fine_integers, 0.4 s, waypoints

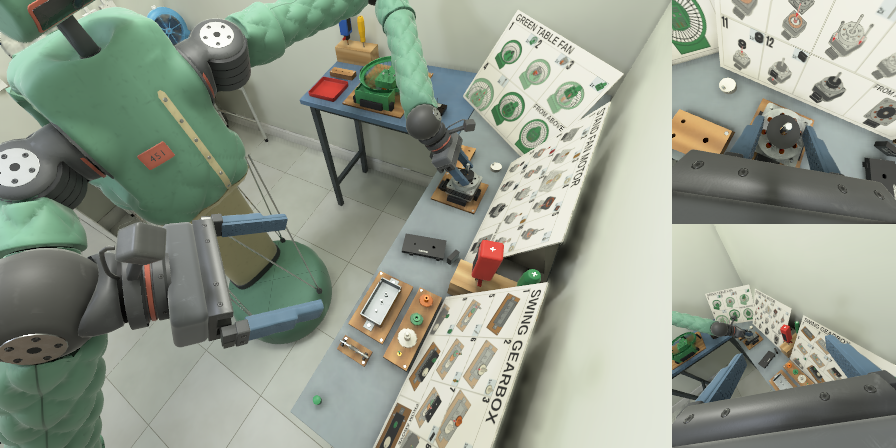R 694 -62 524, 38 79 -48, 90 -43 0, 110. L 641 523 92, 58 21 -79, 34 -94 0, 54. Camera 880 -112 824, -49 32 -81, 73 65 -18
69443,-6157,52421,-19521,-12371,-11627,11000,64091,52254,9204,-28251,-4914,-9680,5442

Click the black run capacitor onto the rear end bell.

69446,-6147,52398,-19506,-12372,-11639,11000,62592,51564,11734,-28234,-4833,-9648,5442
